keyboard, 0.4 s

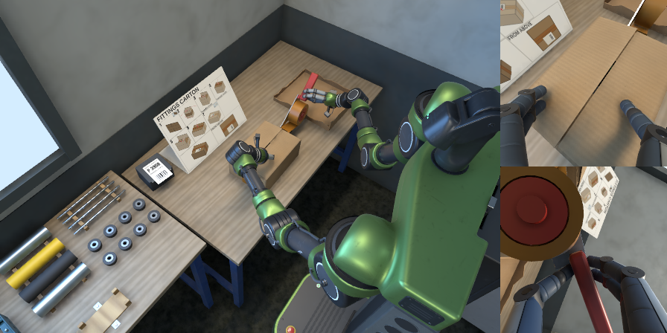R 263 1179 1237, -96 2 28, -15 -89 -44, 17, tips 0 -20 144, 12 12 144, -12 16 147. L 34 1233 933, 0 79 61, 99 7 -9, 108, tips 0 63 145, 12 -61 147, -12 -63 146. Base. Camera 1368, 0 82 58, 100 -1 0

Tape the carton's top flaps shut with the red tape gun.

R> a10 r52 s17 i14 l11 x15 L> x15 thumb 0 -1 1 middle 0 1 0
